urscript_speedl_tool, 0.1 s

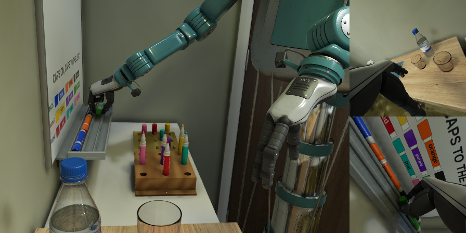R -238 329 1067, -18 92 35, -98 -14 -13, 5, tips 16 34 124, 15 63 125, 7 45 63. L 174 210 456, 0 100 0, 67 0 75, 96, tips 15 12 123, 21 -106 124, 4 -106 125. Base. Camera 466, 2 30 95, 100 -6 0

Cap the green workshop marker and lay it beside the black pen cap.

speedl(in_tool([0.000, 0.000, 0.000, 0.01, 0.13, 0.02]), a=5) # right
rq_move(239) # right
set_thumb([-0.001, -0.013, 0.011]) # right
set_index([-0.013, 0.011, 0.001]) # right
set_middle([0.000, 0.000, 0.000]) # right
speedl(in_tool([0.000, 0.000, 0.000, 0.00, 0.00, 0.00]), a=5) # left
rq_move(0) # left
set_thumb([0.000, 0.000, 0.000]) # left
set_index([0.000, 0.000, 0.000]) # left
set_middle([0.000, 0.000, 0.000]) # left
set_base([0.000, 0.000, 0.00])
